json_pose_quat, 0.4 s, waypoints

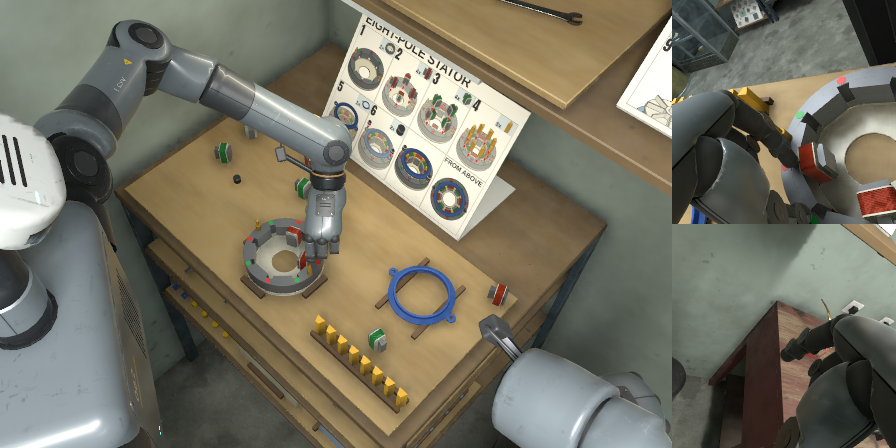R 554 -243 494, 0 0 -100, 100 0 0, 71, tips 17 -13 122, 29 105 124, 6 44 75, -13 40 67. L 433 323 72, 1 4 -100, 36 93 4, 18, tips 17 -22 124, 26 -70 125, 6 -44 75, -13 -40 66. Base. Camera 240 -393 1200, 17 55 -82, 95 -31 -1
{"right": {"position": [0.554, -0.243, 0.494], "rotation": [0.000, -0.707, -0.707, 0.000], "gripper": 0.071, "thumb": [0.017, -0.013, 0.122], "index": [0.029, 0.105, 0.124], "middle": [0.006, 0.044, 0.075], "ring": [-0.013, 0.040, 0.067]}, "left": {"position": [0.433, 0.323, 0.072], "rotation": [0.002, 0.184, 0.983, 0.020], "gripper": 0.018, "thumb": [0.017, -0.022, 0.124], "index": [0.026, -0.070, 0.125], "middle": [0.006, -0.044, 0.075], "ring": [-0.013, -0.040, 0.066]}, "base": [0.000, 0.000, 0.000]}

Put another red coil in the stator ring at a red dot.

{"right": {"position": [0.555, -0.243, 0.494], "index": [0.029, 0.105, 0.123], "ring": [-0.013, 0.040, 0.068]}, "left": {"position": [0.433, 0.324, 0.101], "rotation": [0.003, 0.184, 0.983, 0.021], "gripper": 0.036, "thumb": [0.017, -0.011, 0.124], "index": [0.027, -0.082, 0.125], "middle": [0.006, -0.044, 0.074], "ring": [-0.013, -0.040, 0.067]}}
